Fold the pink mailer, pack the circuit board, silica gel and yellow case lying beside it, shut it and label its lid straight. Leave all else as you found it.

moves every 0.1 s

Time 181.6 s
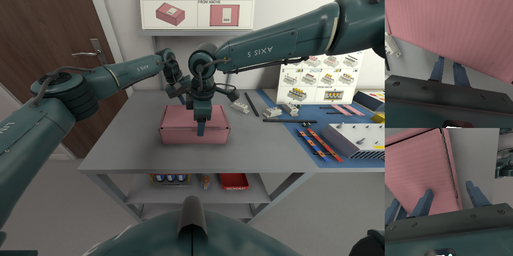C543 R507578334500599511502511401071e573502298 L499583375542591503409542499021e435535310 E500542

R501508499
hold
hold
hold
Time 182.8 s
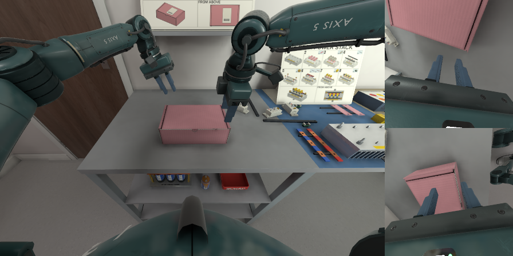C543 R530564333499599517501517401050e592498287 L475563372531595503405531499032e424524306 E500542

R547490500504500499500e537503474 L451490465500500529500
R548492501506500499495e536505472 L454490467500500528500
R550493502507500499500e537510470 L470493478500499518500
R552494502507500500500e538516469
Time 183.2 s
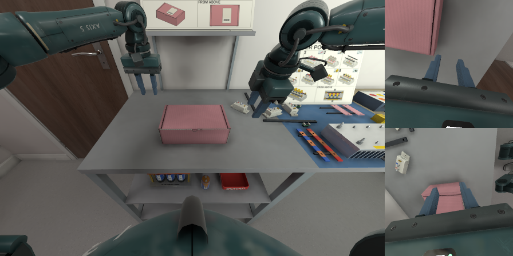C543 R551560334500597525501525403045e608501276 L460560360500600504400501498034e415514300 E500542

R553494502507500500500e536519468
R554494502507501499496e534523467
R554495502507501499500e531530469
R554496501506500500497e528536471
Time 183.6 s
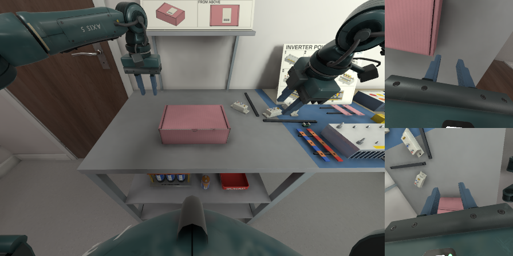C543 R574558335499594535501535406038e623511262 L460560360500600504400500498034e415514300 E500542

R555496500507500500500 L500500500
R556497499507500499500
R553497497507500499500
R553498496507501499500
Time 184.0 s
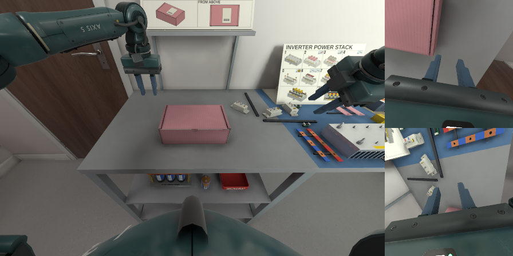C543 R597556334499589545501545411038e632527249 L460560360500600504400500498034e415514300 E500542

R552500494508501500500
R551500492509500500497
R551500490510500499500
R551501487510501499500
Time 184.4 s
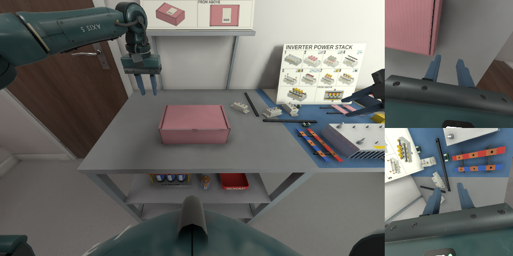C543 R619556331499582557501557418035e635543236 L460560360500600504400500498034e415514300 E500542

R552502485510501500500e497537474
R552502483509500500500e494537478
R552502481509500500500e492535481
R551504479510500499500
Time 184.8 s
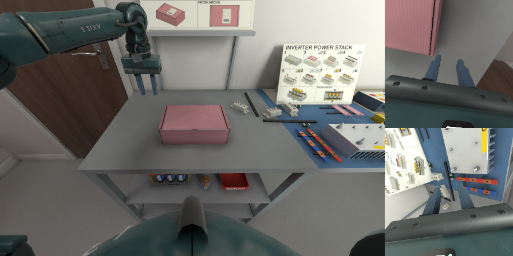C543 R641557323499573568500568427035e633559226 L460560360500600504400500498034e415514300 E500542

R551505477510500499497
R552505475510500500500
R552505473510501500500
R551506472510501500500e493516493
